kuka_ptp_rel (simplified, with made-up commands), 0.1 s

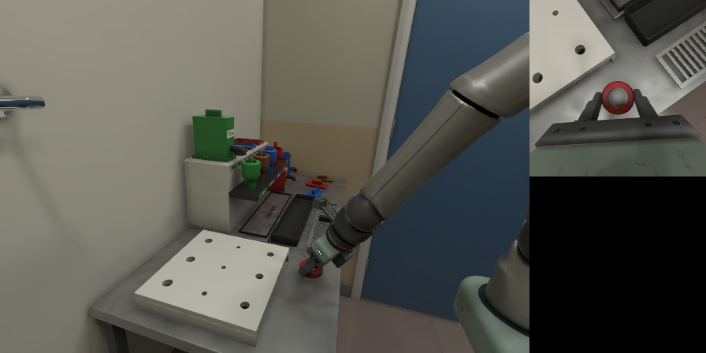R joints -50 28 -46 137 -41 0 83, 477 -3 30, 43 -25 -86, -50 -87 0, 57. Torso joints 407. Base. Camera 438 548 437, 28 -91 -31, -95 -31 3

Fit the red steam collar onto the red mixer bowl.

PTP_REL {A1 4.64, A2 -3.03, A3 3.17, A4 -1.07, A5 -0.86, A6 2.61, A7 -2.31}
GRIP(47.4)
